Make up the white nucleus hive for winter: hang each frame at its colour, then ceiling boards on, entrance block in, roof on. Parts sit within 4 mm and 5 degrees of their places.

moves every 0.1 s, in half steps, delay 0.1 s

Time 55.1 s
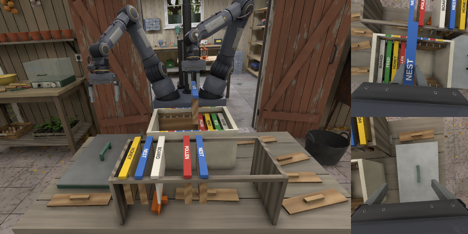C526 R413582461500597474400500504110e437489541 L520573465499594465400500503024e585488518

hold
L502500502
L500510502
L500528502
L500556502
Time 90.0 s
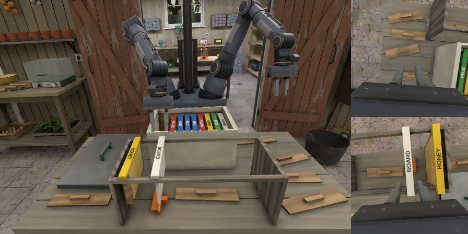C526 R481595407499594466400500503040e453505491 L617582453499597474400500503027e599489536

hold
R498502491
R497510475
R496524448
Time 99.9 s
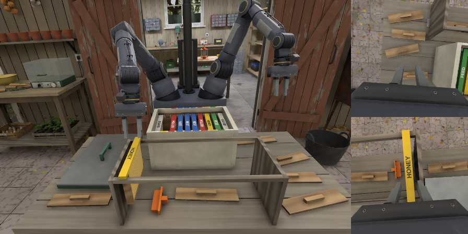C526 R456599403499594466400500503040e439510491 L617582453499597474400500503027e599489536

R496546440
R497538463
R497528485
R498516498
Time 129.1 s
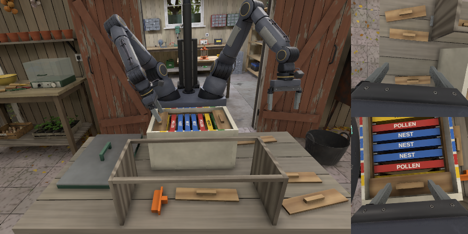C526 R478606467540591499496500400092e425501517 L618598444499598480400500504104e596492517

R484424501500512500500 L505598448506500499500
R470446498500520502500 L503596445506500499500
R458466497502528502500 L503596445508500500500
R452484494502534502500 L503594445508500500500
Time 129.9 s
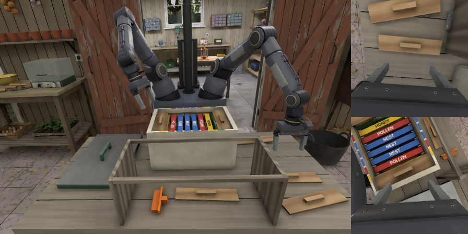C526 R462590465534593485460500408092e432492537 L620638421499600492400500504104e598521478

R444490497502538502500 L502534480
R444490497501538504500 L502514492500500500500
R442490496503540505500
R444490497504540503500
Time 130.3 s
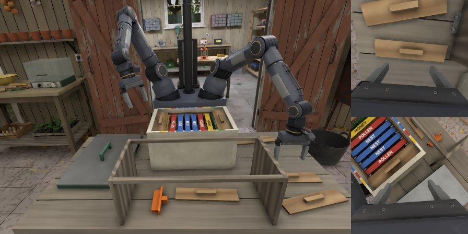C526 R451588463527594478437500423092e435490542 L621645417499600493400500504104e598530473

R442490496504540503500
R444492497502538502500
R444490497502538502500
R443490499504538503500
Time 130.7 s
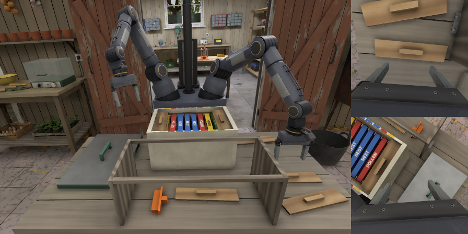C526 R441587462520595474420500440092e436489544 L620645417499600493400500504104e598530472

R443490499504540503500
R443490499504540503500
R443490499504538503500
R443490499504538501500
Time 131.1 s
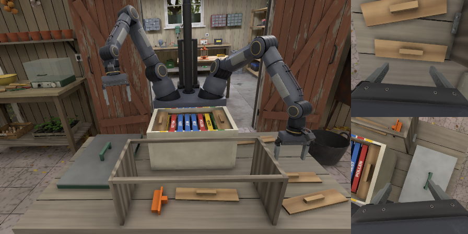C526 R428584461509596472405500468092e437489544 L620644417499600493400500504104e598530472

R443492499504538501500
R447492499504536501500
R455492501502532500500
R465492501502524500500 L500498502
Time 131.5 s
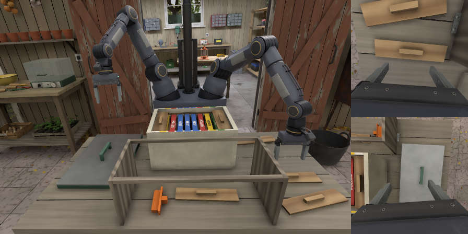C526 R417583461502596473400500494092e436490543 L620644417499600493400500504104e598530472

R479494502502514500500
hold
R498500502500502500500
hold
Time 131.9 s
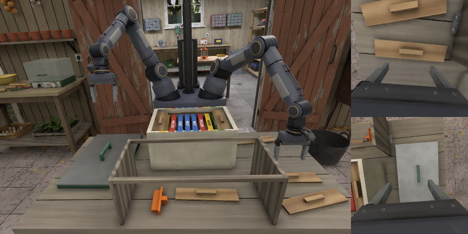C526 R413582461499597474400500504092e435490542 L620644418499600493400500504104e598530473

hold
R500498502
hold
L498498502
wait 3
L501506496
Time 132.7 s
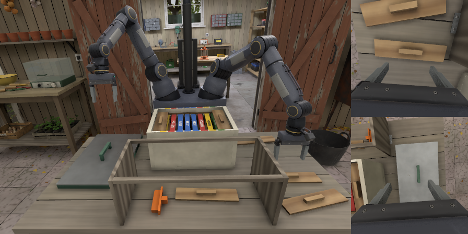C526 R413582460499597474400500504092e435490542 L620644417499600493400500504104e598530473

L498518487
L497540477
L496554469500500500488
L498562471
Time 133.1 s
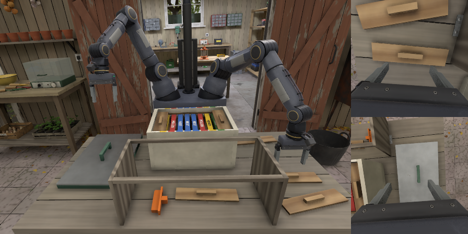C526 R413582461499597474400500504092e435490542 L620648415499600493400500504104e598535470

L498556479
L498542489
L499528494
L500512498
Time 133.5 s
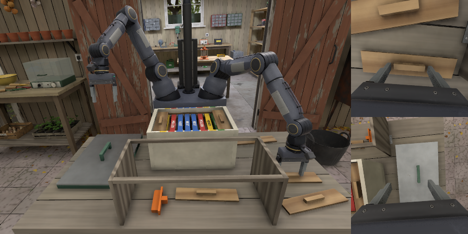C526 R413582460499597474400500504092e435490542 L619661410499600493400500504092e598547466

hold
hold
L500498502498500500460
L500498502500500500460
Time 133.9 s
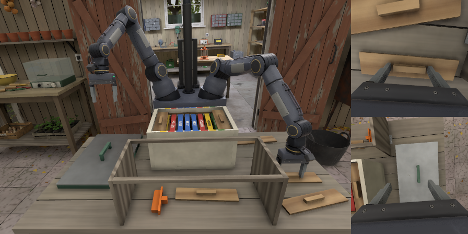C526 R413582460499597474400500504092e435490542 L619662410499600493400500504092e598548466

L500498502500500500460
hold
L502500502500500500460
L502500502500500500490
L502500502500500500490
L500500502500500500490
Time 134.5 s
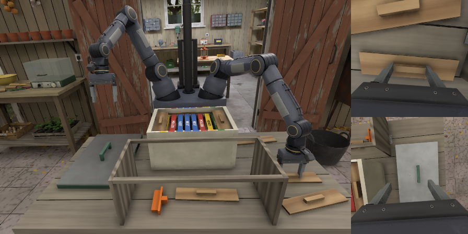C526 R413582460499597474400500504092e435490542 L619662410499600493400500504079e598548466

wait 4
L500486500
L500470500500502498500
L502440500
L500414502
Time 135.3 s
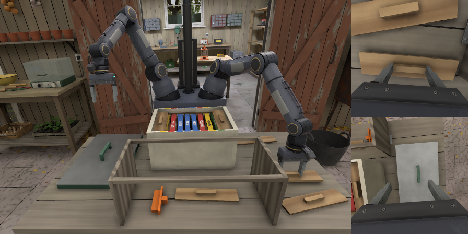C526 R413582460499597474400500504092e435490542 L619658409500600493400500505079e598547466

L500392502
L500388502
L500384502e486432528
L500384502e484436529
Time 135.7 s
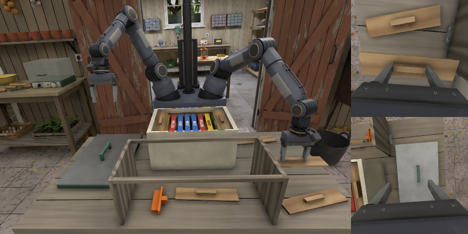C526 R413582460499597474400500504092e435490542 L619637409500600493400501505079e596532471

L500384502e487442532
L500386502e491448533
L493384505500504502500e490448537
L483396513500508502500
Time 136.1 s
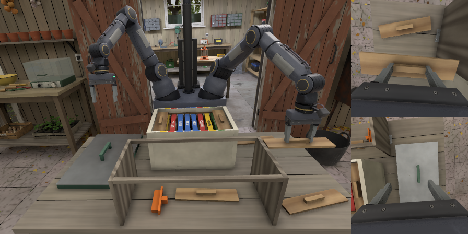C526 R413582460499597474400500504092e435490542 L619613410500600493400501505079e594519478

L467416524500518500500
L454446536500526500500
L440474543502534502500
L434490546502538502500
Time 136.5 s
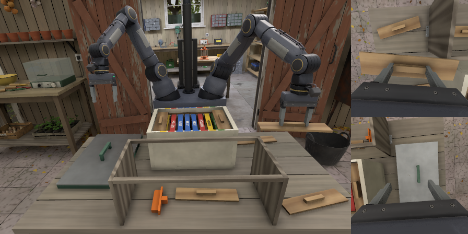C526 R413582460499597474400500504092e435490542 L613599414499600493401500516079e591509486

L429498547502538502500
L429500549500538502500
L430500551500540502500
L431500549502540502500
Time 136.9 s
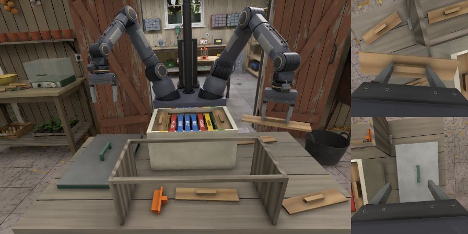C526 R413582460499597474400500504092e435490542 L597598424496600494411499545079e589501494

L431500549502540500500
L428500551502540500500
L430498551502538502500
L431498549502538502500
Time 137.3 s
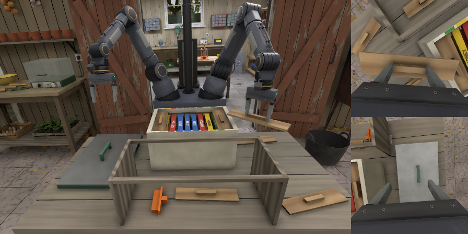C526 R413582460499597474400500504092e435490542 L583599434494600497427498569079e588497500

L433500550502538502500
L431500549502540500500
L430500551502540500500
L430500551502540500500
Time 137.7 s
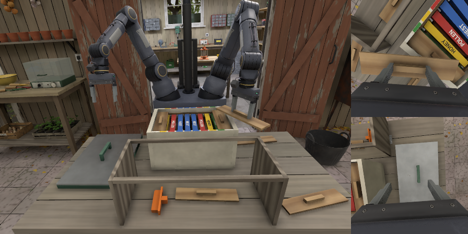C526 R413582460499597474400500504092e435490542 L569599444493600500449497586079e587494505

L432500552502538502500
L430500551502540502500
L428500551502540502500
L428504551502538500500
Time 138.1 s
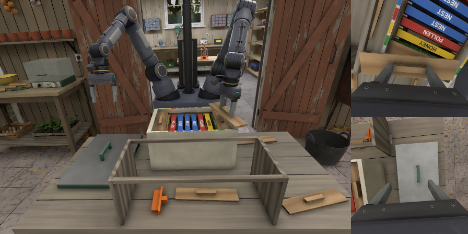C526 R412582460499597474400500504092e435490542 L554599454492600503475495597079e585492508

L433508550502534500500
L435514548502532500500
L452512537500524500500
L471508523500516500500
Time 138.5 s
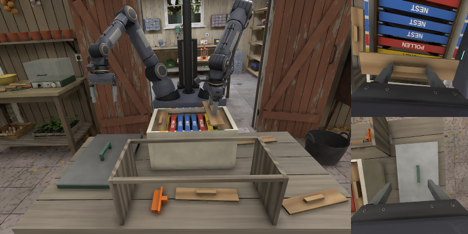C526 R412582460499597474400500504092e435490542 L540601463493600506499494600079e581492507

L487502512
L497500505
hold
hold
hold
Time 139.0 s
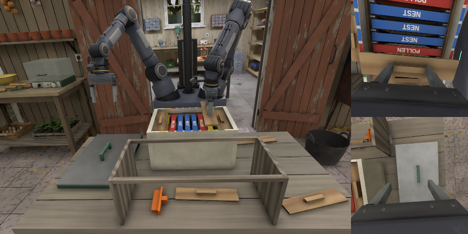C526 R412582460499597474400500504092e435490542 L537602465494600506504494600079e579492507

hold
hold
L502498500
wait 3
L502510502
L502522502e486504487
L502528502
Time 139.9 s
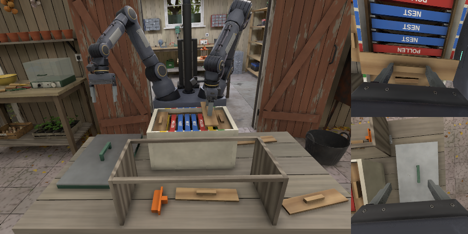C526 R412582461499597474400500504092e435490542 L538604465494600506504494600079e579492506

L500526500
L502524498
L502522498498500500500
L504522499494500501500
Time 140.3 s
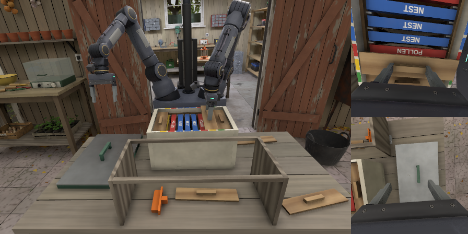C526 R412582460499597474400500504092e435490542 L538609465494600506504494600079e576493503

L504522503492500500500
L505520503494500501500
L505516503496500501500
hold
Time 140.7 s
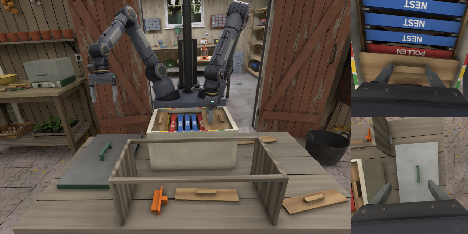C526 R412582460499597474400500504092e435490542 L538614465493600502504498600079e575494501

hold
hold
L502500502500500500513
hold
hold
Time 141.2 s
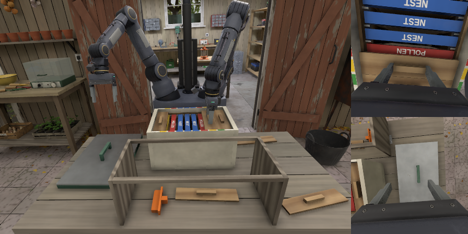C526 R412582460499597474400500504092e435490542 L538614465493600500503500600079e575494501

hold
L502496502
L502486502
L502470502
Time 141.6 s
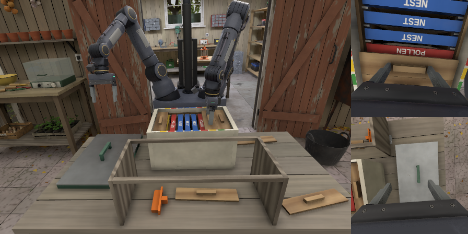C526 R412582460499597474400500504092e435490542 L539614465493600501503499600092e575494501

L502444500
L500422498500500500460
L499418485500500500460
L494428468500500502460
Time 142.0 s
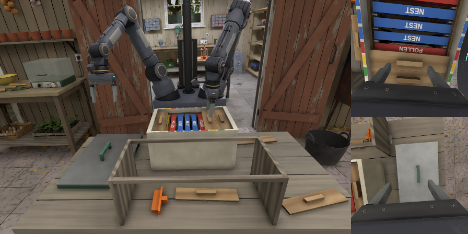C526 R412582461499597474400500504092e435490542 L538602464493600501503500600092e579491507

L490456441499500504500
L485480415501502506460
L482498398501502506467
L479504394500502508500
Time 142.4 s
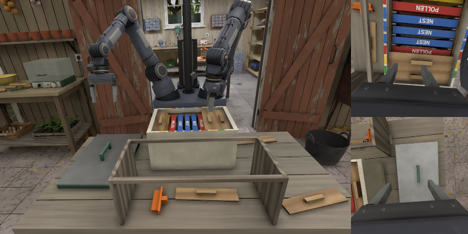C526 R412582461499597474400500504092e435490542 L536594453491600501504500600059e579492506

L479506392498502508500
L480506388498502510500
L481508392498502508500
L480512390500502508500e469566424
